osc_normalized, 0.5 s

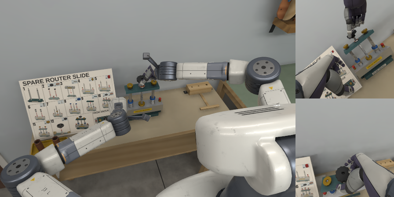R 734 -1 252, 29 53 -80, 87 -49 0, 43, tips 15 7 125, 14 86 126, 7 43 74, -10 40 66, -22 39 60. L 628 123 167, 43 -4 -90, -90 9 -43, 46, tips 15 -5 125, 15 -88 125, 6 -43 74, -10 -40 66, -21 -39 59. Base. Camera -32 203 890, 69 -21 -70, -26 -97 4

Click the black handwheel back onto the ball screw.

[0.000, 0.000, 0.000, 0.000, 0.000, 0.000, 0.39, 0.000, 0.062, 0.000, 0.010, -0.064, 0.000, 0.000, 0.000, 0.000, 0.000, 0.000, 0.000, 0.000, 0.000, 0.000, 0.000, 0.000, 0.000, 0.000, 0.000, 0.000, 0.04, 0.000, 0.000, 0.000, 0.000, 0.000, 0.000, 0.000, 0.000, 0.000, 0.000, 0.000, 0.000, 0.000, 0.000, 0.000, 0.000, 0.000, 0.000]
